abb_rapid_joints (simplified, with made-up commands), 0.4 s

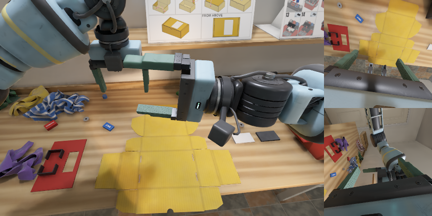R joints 112 46 -88 133 18 -5 -23, 376 42 404, 13 99 0, -14 2 99, 110. L joints 112 23 -67 92 -88 113 -111, 494 104 320, 0 0 -100, 0 -100 0, 110. Torso joints 453. Base. Head 0 46. Camera 166 0 570, 70 0 -71, 0 -100 0
T_ROB_R: MoveAbsJ [112.2,45.7,-88.5,132.7,17.9,-5.0,-23.5], v10, fine, tool0;
T_ROB_R: g_MoveTo 110.0;
T_ROB_L: MoveAbsJ [111.9,23.1,-67.3,91.7,-88.4,113.0,-111.0], v10, fine, tool0;
T_ROB_L: g_MoveTo 110.0;
Set_torso [453.1];
Set_base [0.0,0.0,0.0];
Set_head [-0.1,45.6];

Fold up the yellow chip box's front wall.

T_ROB_R: MoveAbsJ [112.6,46.4,-91.1,134.7,31.2,-17.9,-18.6], v150, fine, tool0;
T_ROB_L: MoveAbsJ [112.1,23.1,-67.2,91.7,-88.3,113.2,-110.9], v10, fine, tool0;
Set_torso [452.0];
